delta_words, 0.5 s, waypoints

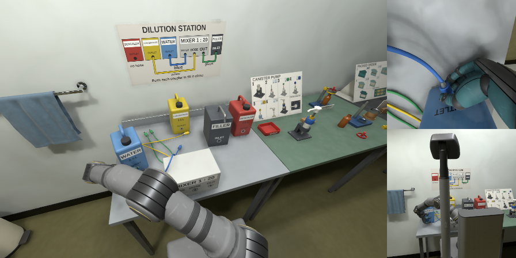R -265 612 413, 50 35 79, -34 92 -19, 12, tips 13 28 104, 20 51 105, 5 53 105. Base. Camera 658, 0 65 76, 100 0 0

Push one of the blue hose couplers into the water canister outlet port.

R right 1 down 1 near 2 tipaway 0 close 11t501519493i499489496m499493498 B500500500
